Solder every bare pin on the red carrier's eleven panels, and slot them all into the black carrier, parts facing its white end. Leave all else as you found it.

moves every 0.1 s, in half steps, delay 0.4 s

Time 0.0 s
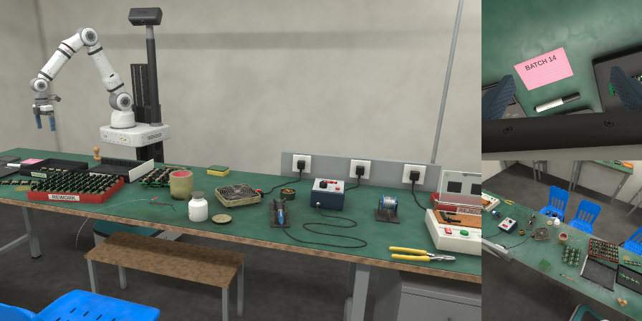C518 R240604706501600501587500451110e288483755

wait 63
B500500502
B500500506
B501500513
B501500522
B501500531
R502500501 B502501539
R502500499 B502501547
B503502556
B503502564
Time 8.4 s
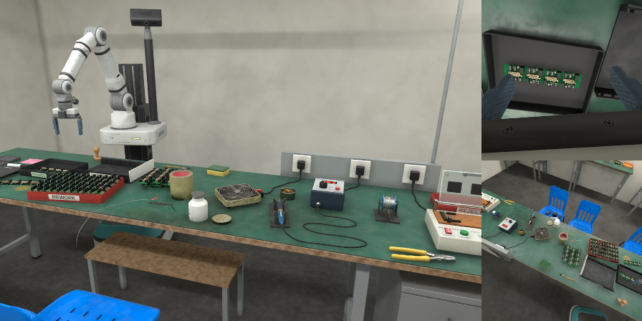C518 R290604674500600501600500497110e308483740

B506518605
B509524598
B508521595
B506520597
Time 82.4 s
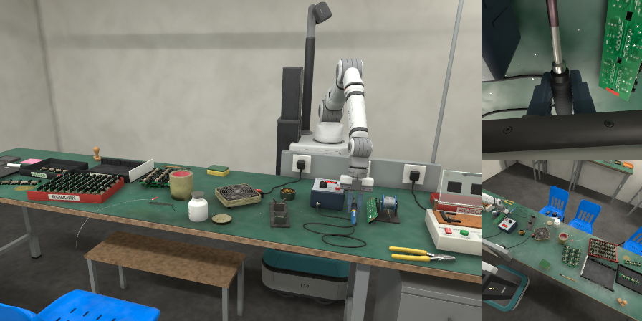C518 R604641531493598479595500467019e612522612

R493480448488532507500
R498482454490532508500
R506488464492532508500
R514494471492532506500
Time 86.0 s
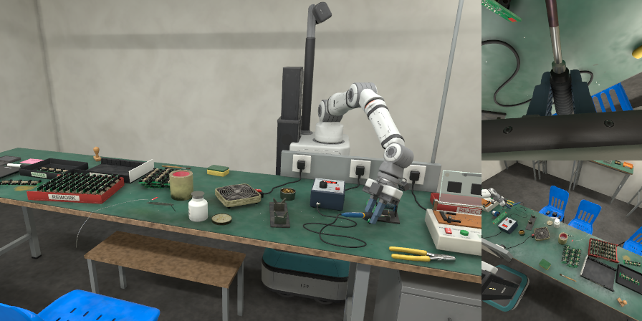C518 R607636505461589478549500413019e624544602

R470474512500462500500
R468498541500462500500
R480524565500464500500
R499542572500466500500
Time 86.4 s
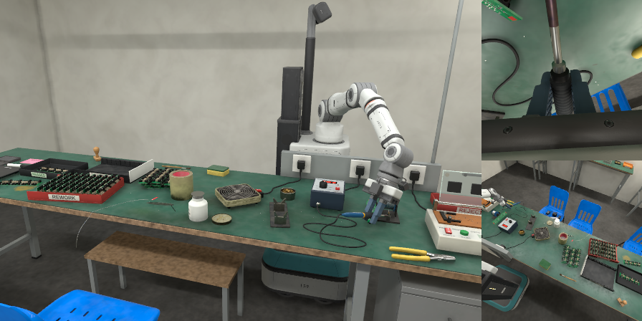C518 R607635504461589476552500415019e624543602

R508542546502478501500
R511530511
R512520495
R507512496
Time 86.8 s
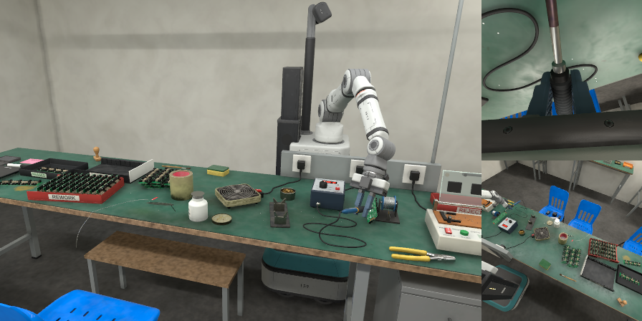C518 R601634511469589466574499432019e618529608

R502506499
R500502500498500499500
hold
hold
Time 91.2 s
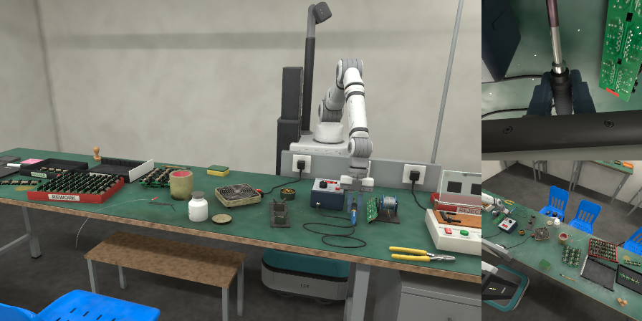C518 R604642533494598480595500470019e612521613

hold
hold
hold
hold
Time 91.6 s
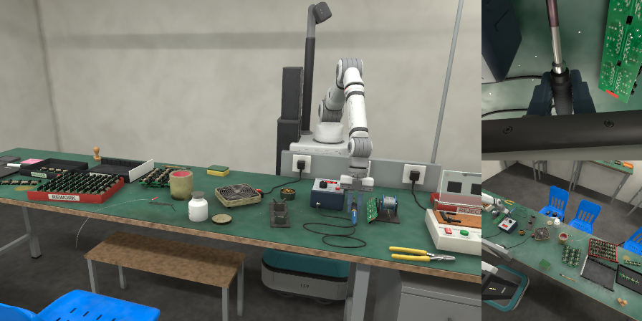C518 R604642533494598480596500471019e612521613

hold
hold
hold
hold
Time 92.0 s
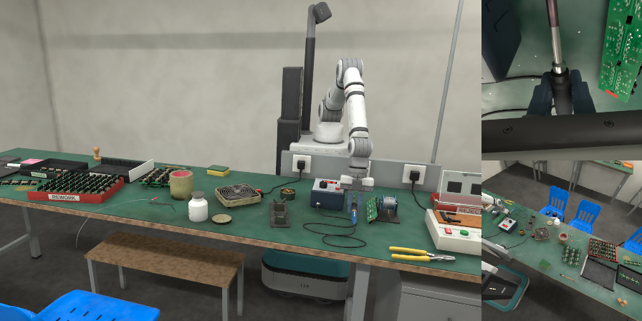C518 R604642533494598480596500471019e612521613

hold
hold
hold
hold
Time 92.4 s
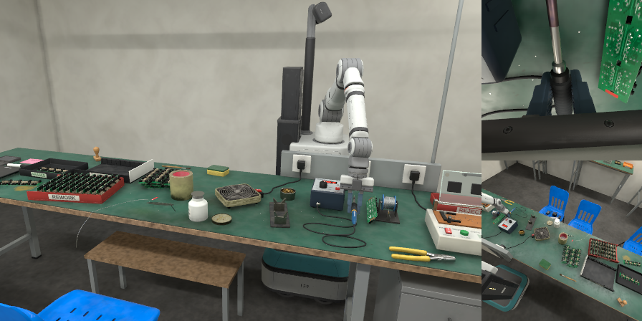C518 R604642533494598480596500471019e612521613

hold
hold
hold
hold
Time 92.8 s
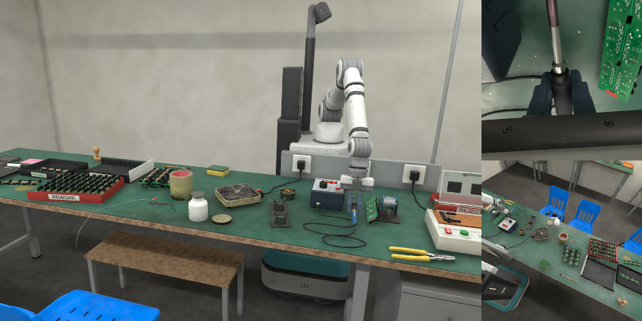C518 R604642533494598480596500471019e612521613

hold
R494490478495512503500
R489480456493524504500
R489476443490530506500
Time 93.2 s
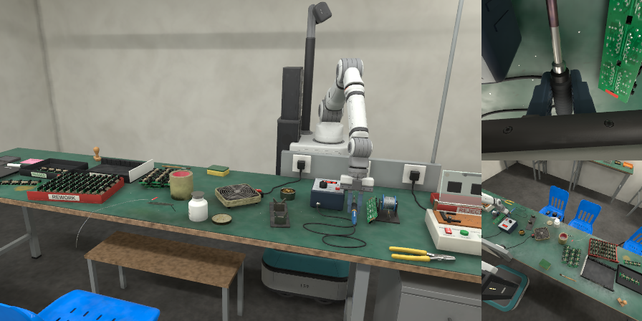C518 R604642533494598480596500471019e612521613

R487476440488532507500
R487476440488532507500
R489474443488532507500
R493478448488532507500
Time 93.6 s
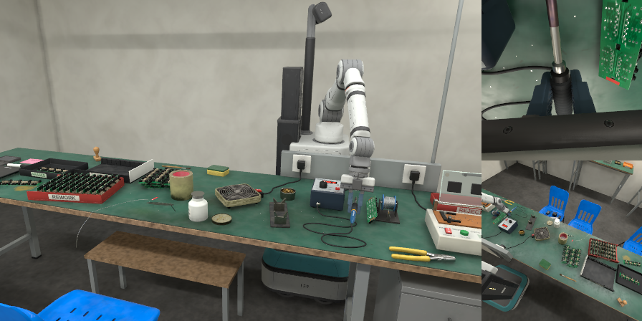C518 R603640528490597478593501463019e613523612

R498482454490532508500
R506488462492532508500
R514494471492534508500
R522498479492534508500
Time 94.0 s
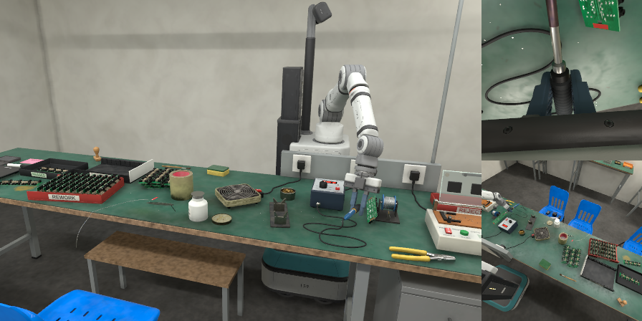C518 R601635516480594474581501441019e615528609

R525502486494532507500
R524510490496524505500
R517516492497516503500
R509518496
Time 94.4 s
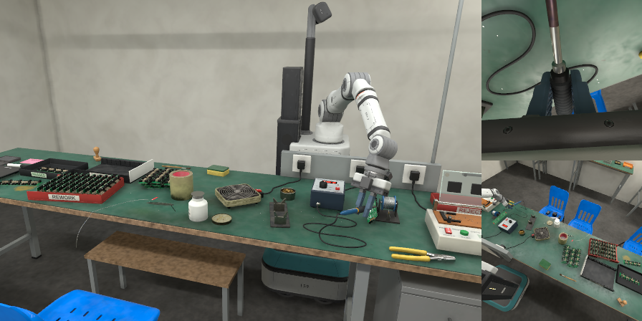C518 R602632507468591474564500423019e619535605

R502512499
R500506500
hold
hold
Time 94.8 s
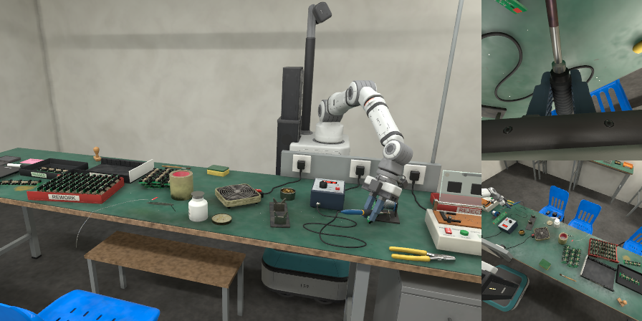C518 R607634505460589478549500413019e624543602

hold
hold
hold
hold
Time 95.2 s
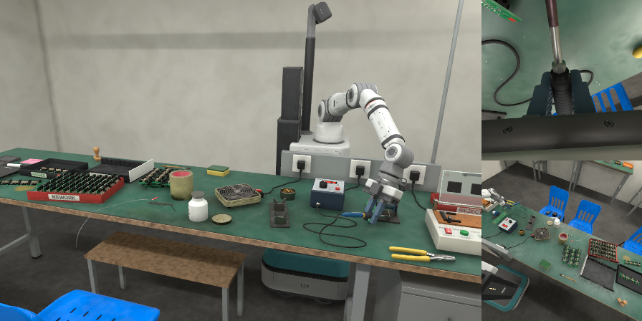C518 R607636505460589478549500413019e624544602

hold
hold
hold
hold
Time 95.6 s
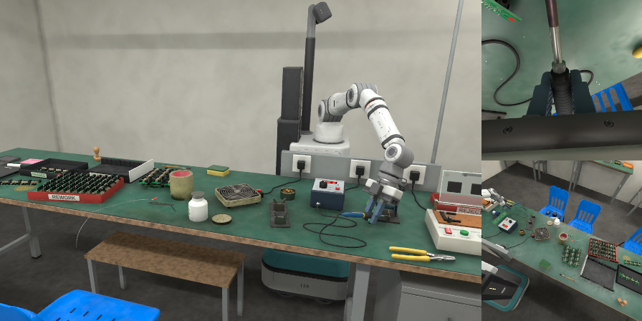C518 R607636505460589477549500413019e624544602

hold
hold
hold
hold
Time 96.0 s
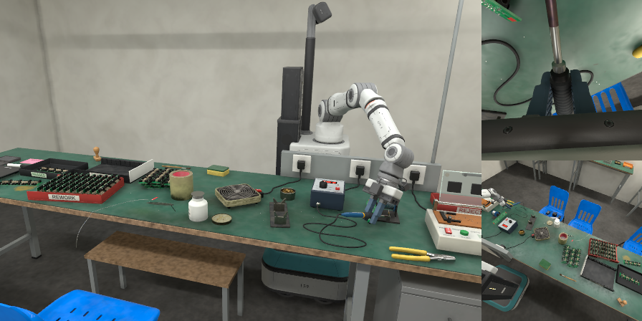C518 R607636505460589477549500413019e624544602

hold
hold
hold
hold
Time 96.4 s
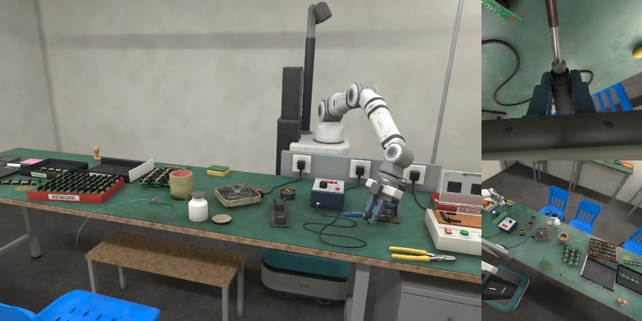C518 R607636505460589477549500413019e624544602

hold
hold
hold
hold
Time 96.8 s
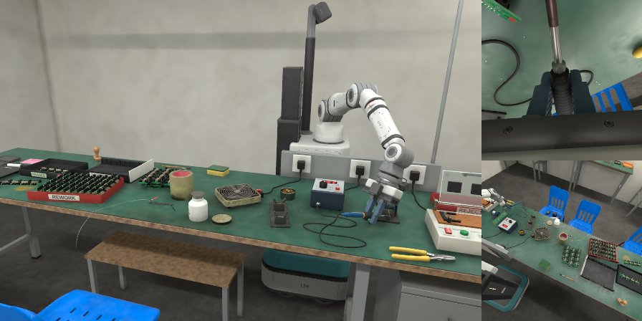C518 R607636505460589477549500413019e624544602

hold
R500490500
R500484500
R499486502
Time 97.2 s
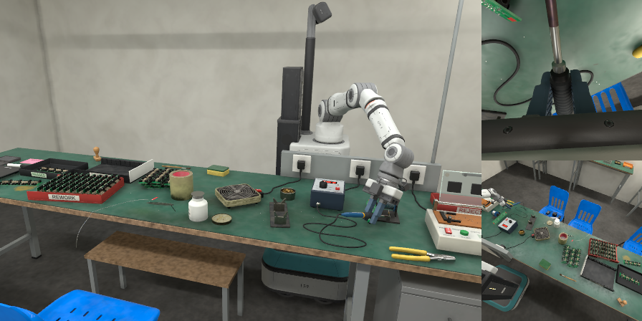C518 R607636505460589477549500413019e624544602

hold
R502502501
R504504501
R504506501
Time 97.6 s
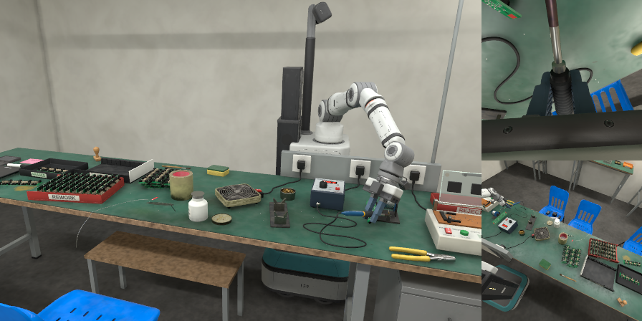C518 R607634505460589477549500413019e624543602

R499506502
R499508502
R500508500
hold
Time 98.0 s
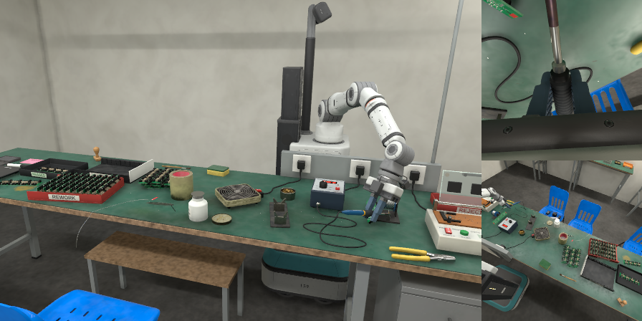C518 R607634505460589478549500413019e625543602

hold
hold
hold
hold
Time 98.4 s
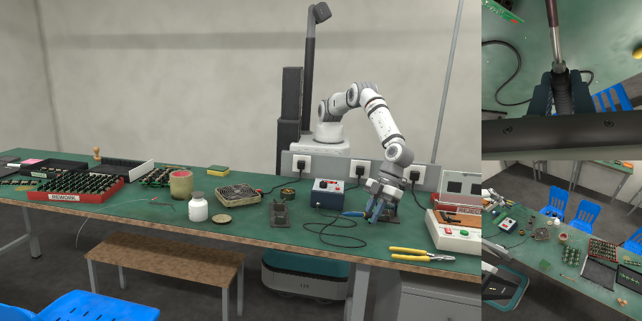C518 R607636505460589478549500413019e625544602

hold
hold
hold
hold
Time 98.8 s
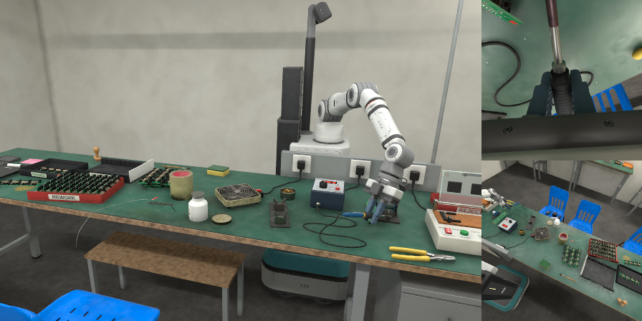C518 R607636505460589478549500413019e625544602

hold
hold
hold
hold
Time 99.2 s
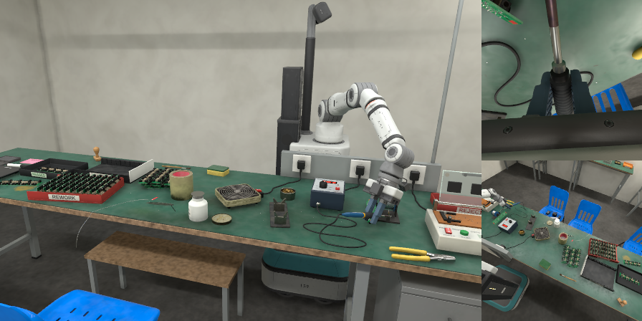C518 R607636505460589477549500413019e625544602

hold
hold
hold
hold
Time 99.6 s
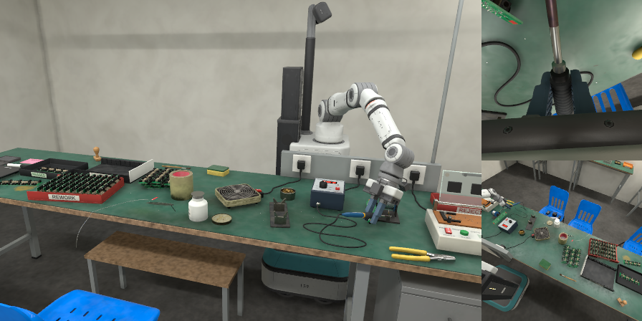C518 R607636505460589477549500413019e625544602

hold
hold
hold
hold
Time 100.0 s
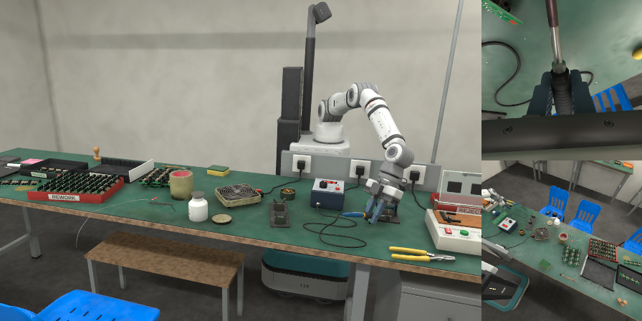C518 R607636505460589477549500413019e625544602

hold
hold
hold
R489482493499486502500
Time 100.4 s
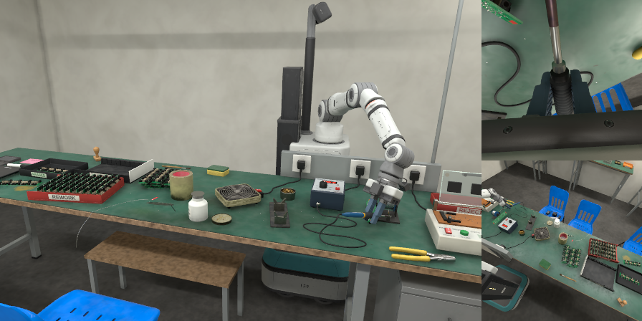C518 R607636505460589477549500413019e625544602

R477466487499470502500
R466472509500462500500
R468496541500462500500
R480524565500462500500
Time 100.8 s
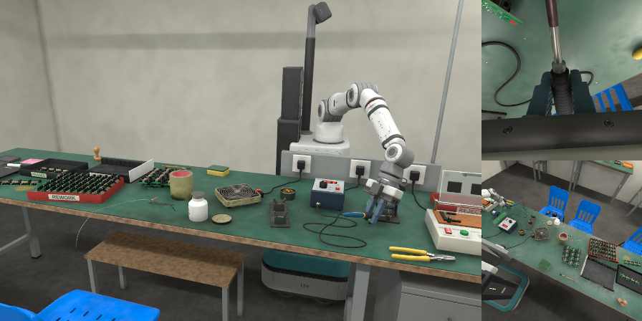C518 R607636505460589477549500413019e625544602

R497544572500466500500
R508544546500480500500
R513530512
R512518495
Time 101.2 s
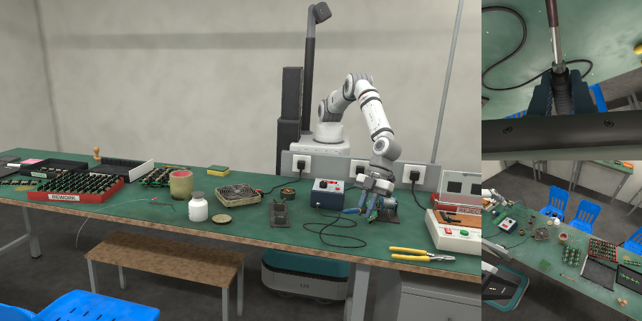C518 R601632507466589468569500427019e620533606

R507512496
hold
hold
R500500500500500500500
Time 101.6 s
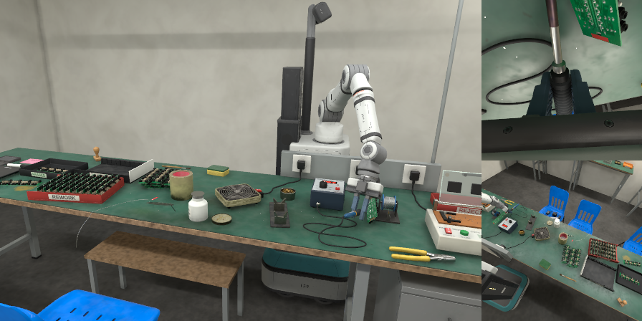C518 R602640517472588463580500439019e618527609

hold
hold
hold
hold
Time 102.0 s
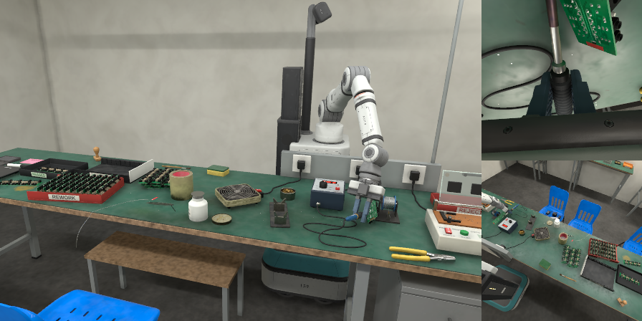C518 R603642516472589463580500440019e619529608

hold
hold
hold
hold
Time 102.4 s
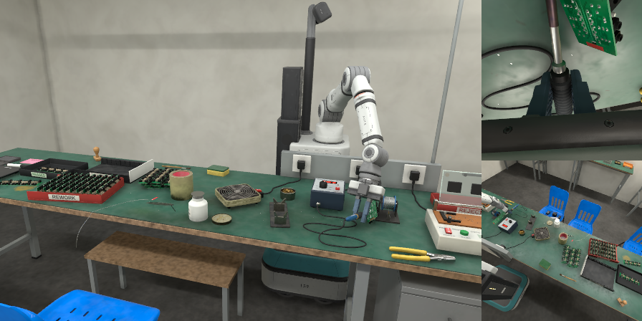C518 R603642516472589463580500440019e618529608

hold
hold
hold
hold
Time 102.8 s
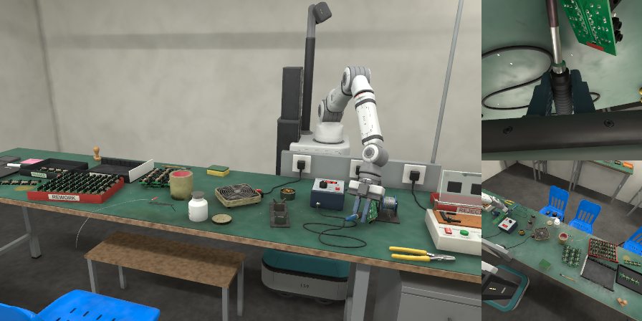C518 R603642516472589463580500440019e618529608

hold
hold
hold
hold
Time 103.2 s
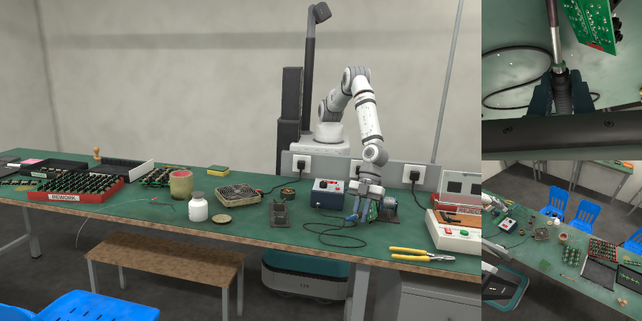C518 R603642516472589463580500440019e618529608

hold
hold
hold
hold
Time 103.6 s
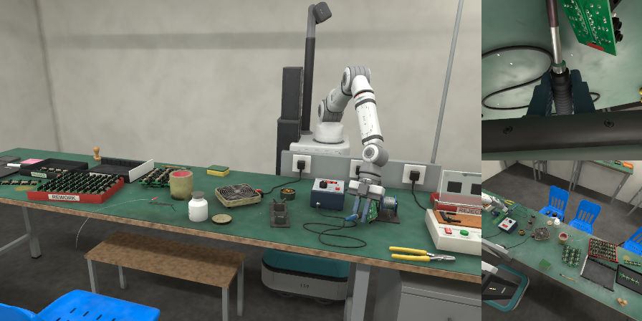C518 R603642516472589463580500440019e618529608

hold
hold
hold
hold
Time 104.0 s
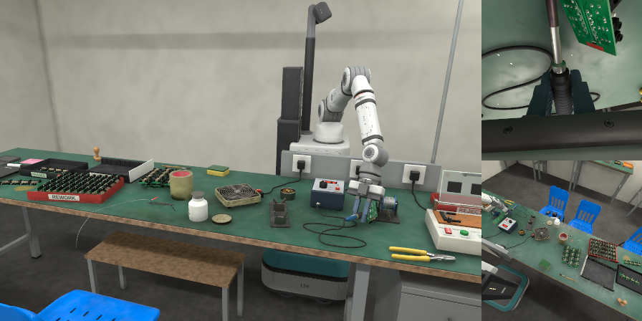C518 R603642516472589463580500440019e618529608

hold
R500498500
R493488509502496499500
R490478520507490498500
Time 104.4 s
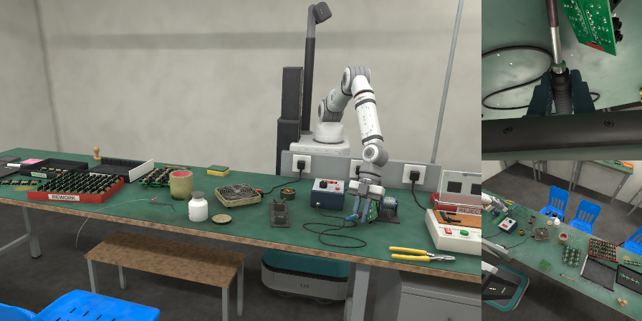C518 R603642516472589463580500440019e618529608

R495486534512482493500
R505500543517476490500
R508510546521472491500
R508508546521470491500
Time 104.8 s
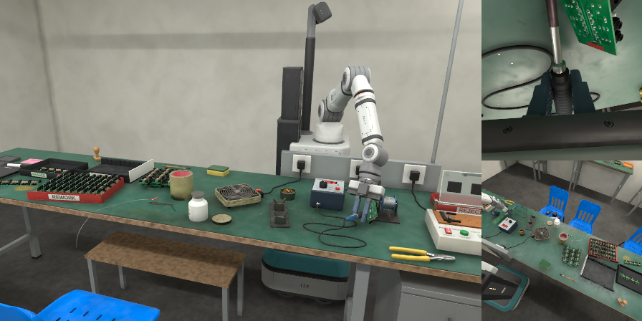C518 R603641517473589464580500440019e618528609

R509508542520472489500
R508508538517476490500
R504504522510486494500
hold
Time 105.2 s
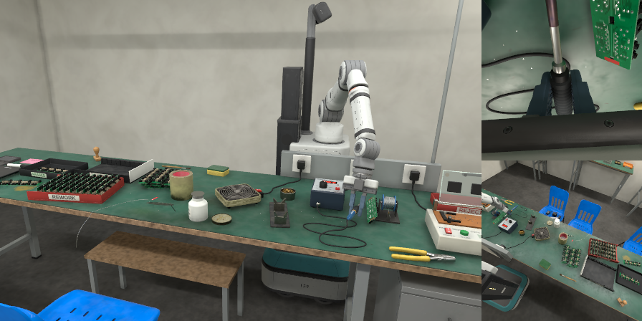C518 R603640525483594471589502454019e615523612

R500500500500498500500
R500500500
hold
hold
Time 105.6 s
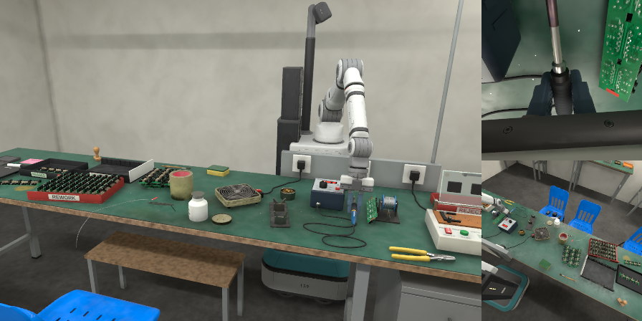C518 R604642533494598480595500470019e612521613

hold
hold
hold
hold
